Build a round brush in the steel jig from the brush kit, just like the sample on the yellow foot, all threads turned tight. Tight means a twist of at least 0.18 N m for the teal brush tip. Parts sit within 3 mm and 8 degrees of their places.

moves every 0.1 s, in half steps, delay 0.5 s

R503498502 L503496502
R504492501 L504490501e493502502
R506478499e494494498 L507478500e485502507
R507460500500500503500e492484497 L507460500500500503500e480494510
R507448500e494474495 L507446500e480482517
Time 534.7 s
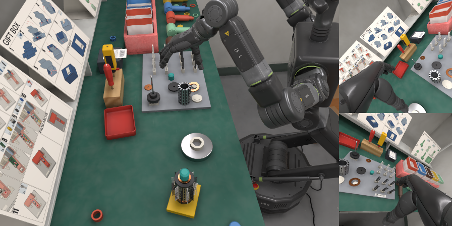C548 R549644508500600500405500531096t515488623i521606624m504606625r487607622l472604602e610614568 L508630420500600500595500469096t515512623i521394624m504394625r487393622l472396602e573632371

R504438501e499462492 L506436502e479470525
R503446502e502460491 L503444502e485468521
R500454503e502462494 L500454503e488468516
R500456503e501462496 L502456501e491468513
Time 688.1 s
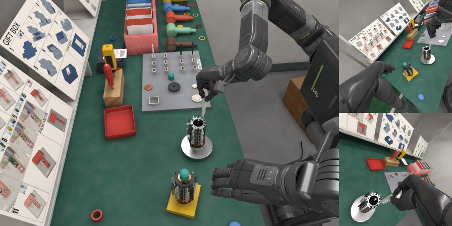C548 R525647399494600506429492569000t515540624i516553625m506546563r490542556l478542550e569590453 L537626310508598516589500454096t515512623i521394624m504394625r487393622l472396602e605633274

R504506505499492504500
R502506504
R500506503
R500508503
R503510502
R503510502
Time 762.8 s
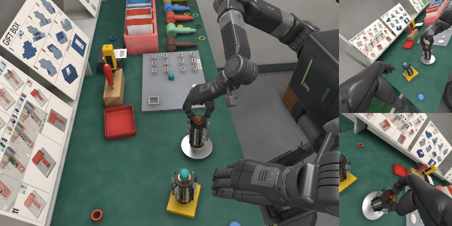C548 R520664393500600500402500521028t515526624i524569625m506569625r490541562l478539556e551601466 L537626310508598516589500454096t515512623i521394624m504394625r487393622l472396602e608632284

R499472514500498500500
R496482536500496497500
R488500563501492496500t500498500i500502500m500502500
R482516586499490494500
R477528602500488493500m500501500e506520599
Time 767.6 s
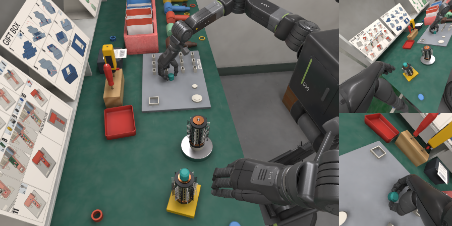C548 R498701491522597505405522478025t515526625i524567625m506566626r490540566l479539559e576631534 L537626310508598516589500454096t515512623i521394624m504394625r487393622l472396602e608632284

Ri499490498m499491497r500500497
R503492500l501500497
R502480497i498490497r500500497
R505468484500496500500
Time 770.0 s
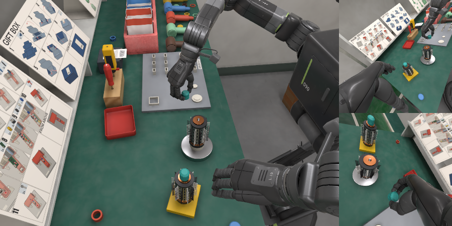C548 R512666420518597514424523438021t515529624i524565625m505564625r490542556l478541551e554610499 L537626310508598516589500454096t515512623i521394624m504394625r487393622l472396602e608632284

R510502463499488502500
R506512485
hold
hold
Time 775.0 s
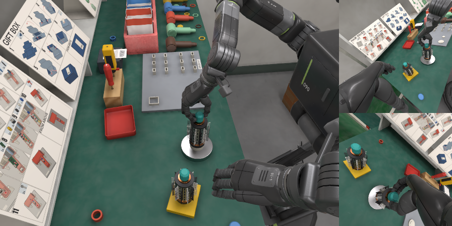C548 R520662392522597496404523516022t514528624i523565625m506564625r490543556l478542551e555595465 L537626310508598516589500454096t515512623i521394624m504394625r487393622l472396602e608632284

R507498500498630499500e460586470
R506500502498630499500e464586478
R506500502498632499500
R506500499498630499500
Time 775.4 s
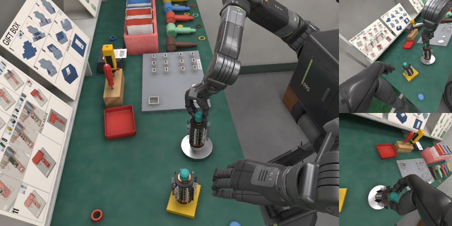C548 R521662392511597481452522585022t515528624i523565625m506564625r490543556l478542551e556595451 L537626310508598516589500454096t515512623i521394624m504394625r487393622l472396602e608632284

R505500496498630499500e490528500
R502500497497632500500
R501500498497630500500
R500500500499630502500e485512554
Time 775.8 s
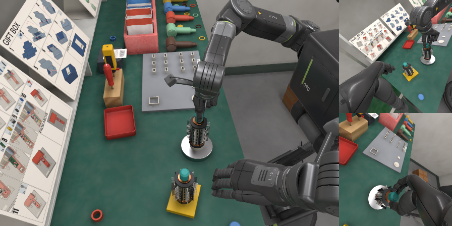C548 R521662392494597479524522594022t515528624i523565625m506564625r490543556l478542551e551607447 L537626310508598516589500454096t515512623i521394624m504394625r487393622l472396602e608632284

R500500500499630502500
R498500499499630502500t501517495
R498498499497624500500t501514496i499493498m500494498
R499496502497586500500t500505499i500497499m500498499
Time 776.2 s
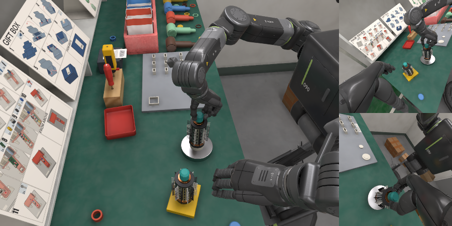C548 R521662392479597493593522531021t515528624i523565625m506564625r490543556l478542551e548613450 L537626310508598516589500454096t515512623i521394624m504394625r487393622l472396602e608632284

R500494503499534502500t501500500i500501500m500501500
R502496504499466502500t501499500m500501500
R505500504499410502500t501498500i500502500m500501500
R506502505500378500500t500498500i500502500m500502500
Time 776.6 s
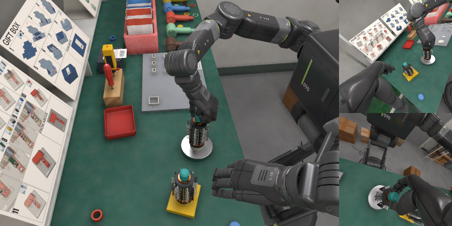C548 R521662392480597511588523458022t515528624i523565625m506564625r490543556l478542551e546613459 L537626310508598516589500454096t515512623i521394624m504394625r487393622l472396602e608632284

R505500506502370501500t500496500i500505500m500506500r500500501l500500501
R504498508500368500500i500504500r500498503l501498503
R501498508500368500500t500498500i500502500r500497504l500499503e513496442
R501498508502370501500r500498506l501498505
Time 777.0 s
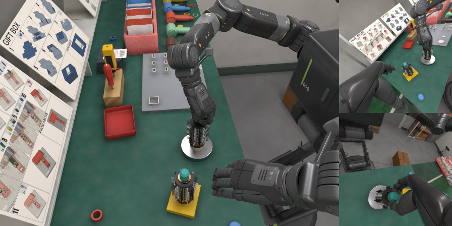C548 R520661392483597515572523434025t515526624i523567625m506565625r490543556l478542551e547612464 L537626310508598516589500454096t515512623i521394624m504394625r487393622l472396602e608632284

R500498507502370501500r500500504l500500503
R501498506502368501500r500500502l500500503
R499498504502370501500r500500502l500500502e514460501
R498496506502370501500r500500502e521440513
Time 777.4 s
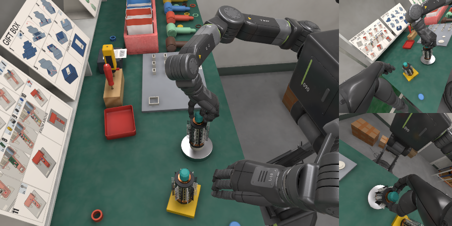C548 R521662392477597497597523510033t515523624i523571625m506570625r490542557l478541552e547615452 L537626310508598516589500454096t515512623i521394624m504394625r487393622l472396602e608632284

R498496506500370500500r500500502l501500501
R499498504500370500500r500500502l501500501e505470541
R498498503500370500500
R496498502500370500500l500499501
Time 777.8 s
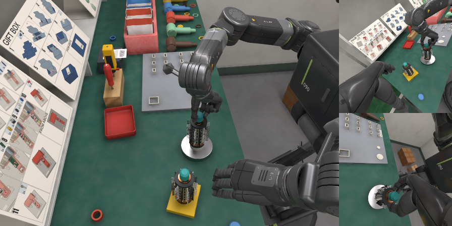C548 R521662392488597481553523581034t515522624i523571625m506571625r490540563l478540557e549613447 L537626310508598516589500454096t515512623i521394624m504394625r487393622l472396602e608632284

R498498499500370500500
R501498498500370500500
R501498498500370500500
R501498498500372500500
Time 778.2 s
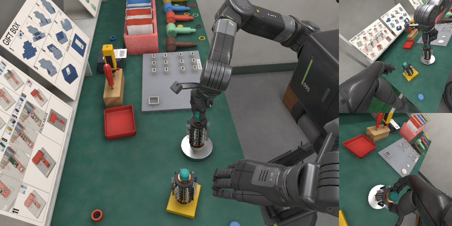C548 R521662392507597478471523593034t515522624i523571625m506571625r490540565l479540559e551604453 L537626310508598516589500454096t515512623i521394624m504394625r487393622l472396602e608632284

R501498498499370502500t500503500i500498500m500498500
R503498500497372500500t500505500i500495500m500495500
R503498500498378499500t500505500i500495500
R502498501500414500500t500505500i500495500m500495500
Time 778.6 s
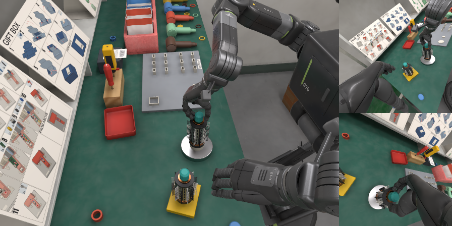C548 R521662392521597492409523536034t515522624i523571625m506571625r490540566l478539560e550604465 L537626310508598516589500454096t515512623i521394624m504394625r487393622l472396602e608632284

R502498501499458502500t500505500i500495500m500495500
Rt499500500i500499500m500495500
Rt500506498i500497499m500499499
Rt500513496i499494498m500497498r500500497l501501498
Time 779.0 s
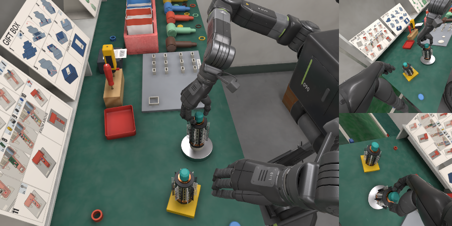C548 R521662392520597511415523453030t515525624i523569626m506569625r490540566l478539560e547612477 L537626310508598516589500454096t515512623i521394624m504394625r487393622l472396602e608632284

R502498504t500514496m500496498
Rt500512497m500495498r500500497l501501497
Ri499493498r500500497
R503498502500518500500t501512497m500494498r500500497l500500498
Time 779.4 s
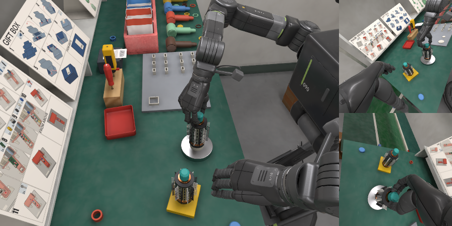C548 R520662392513598518439522424024t516526625i524566626m506564626r490540566l478539560e546616479 L537626310508598516589500454096t515512623i521394624m504394625r487393622l472396602e608632284

R502498504501562498500r500500497l500500498
R501498506501602498500t501513497r500500497l500500498
R501498506500624500500t502514496i499493498l500501498e512452459
R502498507500628500500t502516496i499492498m500493497r500501497l500501498
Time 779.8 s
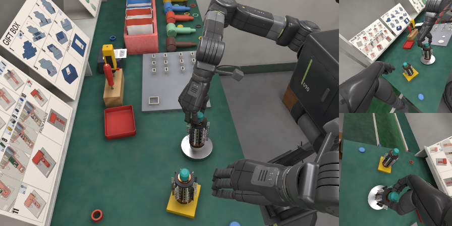C548 R520662392514598517439522424022t515528624i524565626m506565625r490540563l479540557e546616479 L537626310508598516589500454096t515512623i521394624m504394625r487393622l472396602e608632284

R502498507500630500500t503517495m500492497l500501498
R502498507500630500500l500501498
R504498505500630500500r500501499
R506498505500630500500e510490426
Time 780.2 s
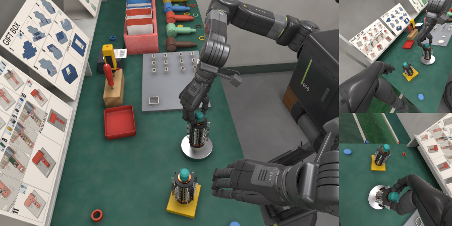C548 R520662392520597512416523450022t515528624i524565625m506565625r490540560l479540555e547613477 L537626310508598516589500454096t515512623i521394624m504394625r487393622l472396602e608632284

R506498505501632498500e509498427
R508498503501630498500r499501499e515492429
R506498502501630498500e513500438
R507498500500630500500e496534455
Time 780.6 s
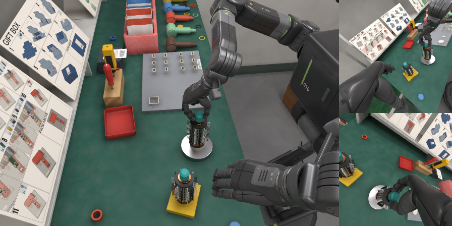C548 R521662392521597492408523533021t515529624i524565625m507565625r490541557l478541552e549606466 L537626310508598516589500454096t515512623i521394624m504394625r487393622l472396602e608632284

R506498502500630500500e484554471
R504498501500630500500
R504498501499630502500
R504498498499628502500
